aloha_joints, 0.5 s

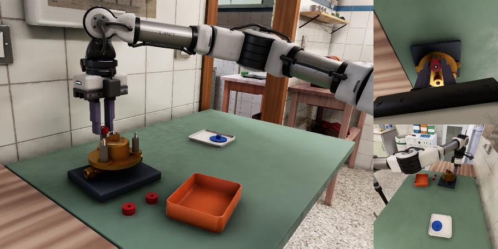R joints 17 101 -89 69 -80 95 56, 831 199 975, 0 0 -100, -5 -100 0, 23. Torso joints 609. Base. Camera 322 626 1183, 53 -80 -29, -83 -56 5
[0.288, 1.771, -1.555, 1.204, -1.388, 1.659, 0.979, 0.21, 0.609, 0.000, 0.000, 0.000]

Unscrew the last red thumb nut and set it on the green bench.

[0.292, 1.733, -1.497, 1.214, -1.443, 1.694, -0.165, 0.00, 0.608, 0.000, 0.000, 0.000]
